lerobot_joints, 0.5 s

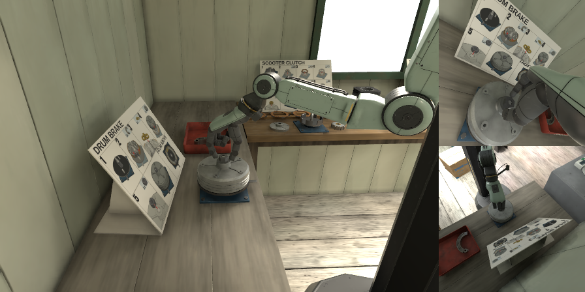R joints 43 3 96 7 -64 -12, 487 -328 133, 0 0 -100, 84 -54 0, 21, tips 20 28 148, 20 84 150, 8 52 89, -13 48 80. Torso joints 811. Camera 729 441 575, -25 -85 -45, -96 29 0
{"j1.pos": 43.5, "j2.pos": 3.4, "j3.pos": 96.4, "j4.pos": 7.2, "j5.pos": -63.7, "j6.pos": -12.2, "grip.pos": 18, "thumb_x.pos": 19.8, "thumb_y.pos": 28.3, "thumb_z.pos": 148.4, "index_x.pos": 20.0, "index_y.pos": 83.6, "index_z.pos": 149.8, "middle_x.pos": 8.2, "middle_y.pos": 52.3, "middle_z.pos": 89.2, "ring_x.pos": -13.3, "ring_y.pos": 48.4, "ring_z.pos": 79.8, "t1.pos": 811.0}

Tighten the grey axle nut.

{"j1.pos": 50.8, "j2.pos": 10.1, "j3.pos": 88.1, "j4.pos": 29.3, "j5.pos": -75.5, "j6.pos": -53.8, "grip.pos": 18, "thumb_x.pos": 20.0, "thumb_y.pos": 28.4, "thumb_z.pos": 148.5, "index_x.pos": 19.9, "index_y.pos": 83.2, "index_z.pos": 149.8, "middle_x.pos": 8.1, "middle_y.pos": 52.4, "middle_z.pos": 88.6, "ring_x.pos": -13.3, "ring_y.pos": 48.4, "ring_z.pos": 79.9, "t1.pos": 811.0}
